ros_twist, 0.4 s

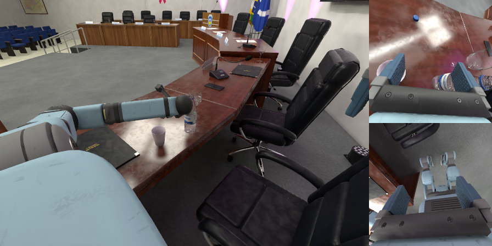R 430 48 1346, 0 0 -100, 0 -100 0, 94. L 479 682 1059, 16 85 -51, 96 -1 28, 94. Camera 120 71 1458, 49 67 -56, 81 -59 0

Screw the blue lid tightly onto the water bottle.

right_twist: {linear: {x: 0.000, y: 0.000, z: 0.000}, angular: {x: 0.00, y: 0.00, z: 0.00}}
right_gripper: {position: 0.094}
left_twist: {linear: {x: -0.021, y: 0.130, z: 0.031}, angular: {x: -0.49, y: -0.13, z: 0.46}}
left_gripper: {position: 0.094}
